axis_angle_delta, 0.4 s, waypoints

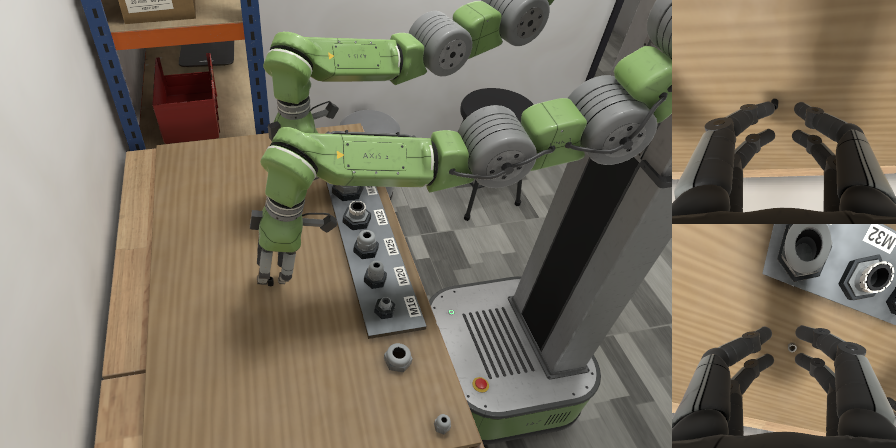R 618 -53 101, -1 0 -100, -35 93 0, 26, tips 18 -21 147, 18 21 146, -18 21 147, -18 -21 147. L 697 166 77, 20 -2 -98, 10 100 0, 21, tips 19 19 147, 18 -18 147, -18 -18 147, -18 18 146. Base. Camera 709 789 832, -14 -68 -72, -98 19 1

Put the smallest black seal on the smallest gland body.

right position: 0.1 0.0 -0.5; rotation: -0.57 -0.82 -0.06 0.3; gripper: 2.6; thumb: 0.0 0.0 0.0; index: 0.0 0.0 0.0; middle: 0.0 0.1 0.0; ring: 0.0 0.0 0.0
left position: 2.4 -1.6 -1.8; rotation: -0.09 -0.42 0.90 3.3; gripper: 2.1; thumb: 0.0 0.0 0.0; index: 0.0 0.0 0.1; middle: 0.0 0.0 0.0; ring: 0.0 0.0 0.1
base: 0.0 0.0 0.0
